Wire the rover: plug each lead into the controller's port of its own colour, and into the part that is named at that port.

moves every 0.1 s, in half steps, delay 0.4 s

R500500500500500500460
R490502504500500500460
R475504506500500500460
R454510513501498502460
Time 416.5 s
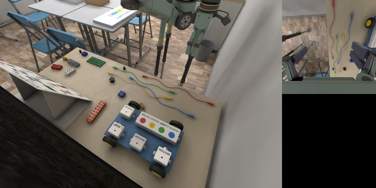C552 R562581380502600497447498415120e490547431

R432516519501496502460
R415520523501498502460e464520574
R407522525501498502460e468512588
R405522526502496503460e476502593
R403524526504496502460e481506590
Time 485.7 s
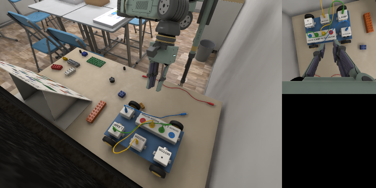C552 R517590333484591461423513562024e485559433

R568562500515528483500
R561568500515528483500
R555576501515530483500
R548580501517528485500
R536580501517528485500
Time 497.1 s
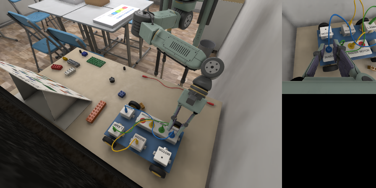C552 R535614301455569443421499561024e503566404

R484454564519470504500
R481464571519468504500e461490562
R478474575519470504500e458516557
R477482576519470504500e459520559
R475488577519470504500e464512563
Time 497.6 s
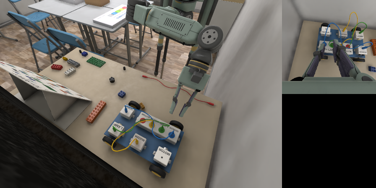C552 R534598313467576444409489540024e496556416

R474492580519470504500
R474498580519470504500
R473504581521470503500
R473510578520470502500
R473514578518470503500e481512564
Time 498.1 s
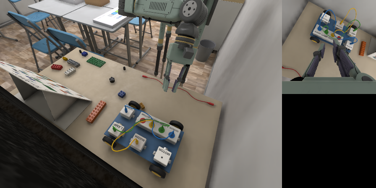C552 R528590333479584449402481509024e485557433

R473518578519470504500e483508567
R473522578519470504500
R475528577519468504500
R475532573519470504500
R475536573521470503500
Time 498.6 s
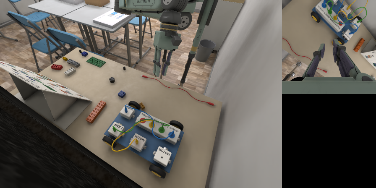C552 R521591355489591459405478477024e478560451

R475542570521470503500
R474546568519470504500
R479550565519470504500
R481556559519470504500e500518542
R480562555519470504500e503512538
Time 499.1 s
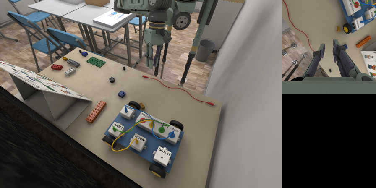C552 R515599376495596473417481447024e475567467

R483564548519470504500e502512529
R486568542519470504500e504494528
R488566534517472504500e504490518
R491558527514476503500
R496544517511482503500
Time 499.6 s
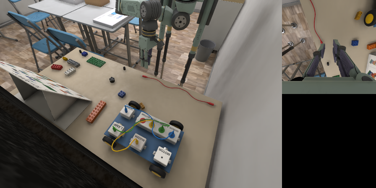C552 R509613393496599489437489423024e474574480

R497524507506490501500
R499508503
hold
hold
hold
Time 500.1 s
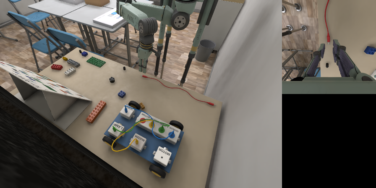C552 R506630401494600502458499409024e475575483

R503510498
R508520495501498502500
R516534492501496502500
R518542491500496500500
R516542492
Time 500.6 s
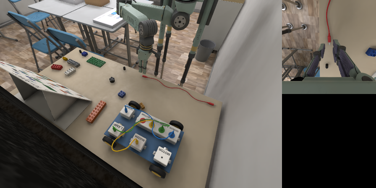C552 R506631402494600503459500409024e475575484

R511534495
R506522499
R503514498
hold
hold
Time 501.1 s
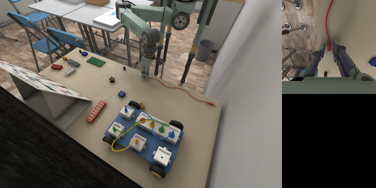C552 R510641400493600503461500408024e474579479

R502506499500498500485
hold
hold
hold
hold
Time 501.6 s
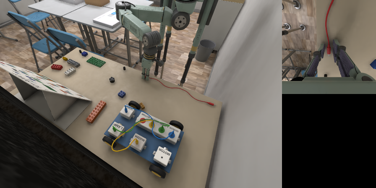C552 R510643400493600502461500408024e474580479

hold
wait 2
R501496502501502497500
R501484502498504497500
R499456498494510494500
R500432493489514490500
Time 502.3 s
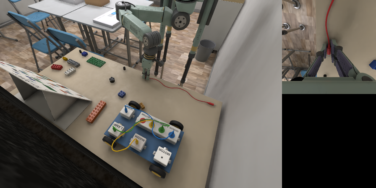C552 R510643399493600502462499408011e474580479

R499412484484518489500
R498402475482522486500
R498396463480524484500
R497400454482524486500
R496406441482524486500
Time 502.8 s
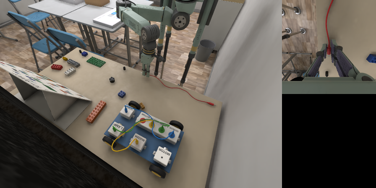C552 R510634399498600497456497411011e474578482

R496412429479524485500
R495426421479524485500
R493434410479524485500
R494446400479524485500
R494460395479524485500
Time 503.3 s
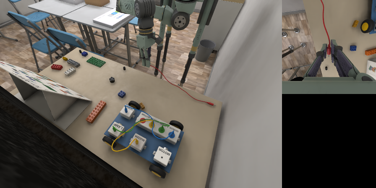C552 R510607388508597479436489424011e475572482

R492474389479524485500
R492488389479524485500
R492502389479526485500e500522443
R491514388477526486500e502528442
R491530392477524486500e501538450
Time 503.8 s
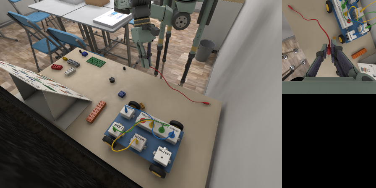C552 R508590363515590459419487443011e475568469

R492542397477524486500
R491556407480524487500
R494568414480524487500
R495570432481522488500
R495566451482520490500
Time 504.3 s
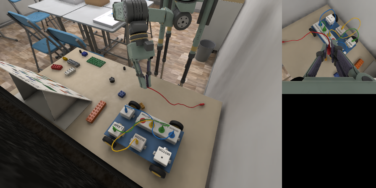C552 R506592333515578439407491465011e475574453

R498552471486514492500
R502534485492508495500
R500516493
hold
hold
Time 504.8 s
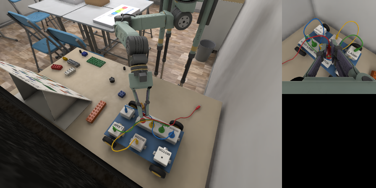C552 R504608312510565425401498486011e476587444

R501502502
hold
hold
hold
hold
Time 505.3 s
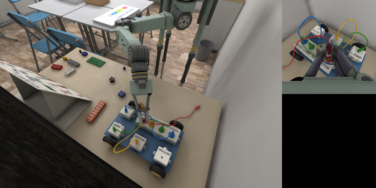C552 R504612310508562422401500489011e476590444

R499508498
R500516496
R499520494
R500518496
R498512501
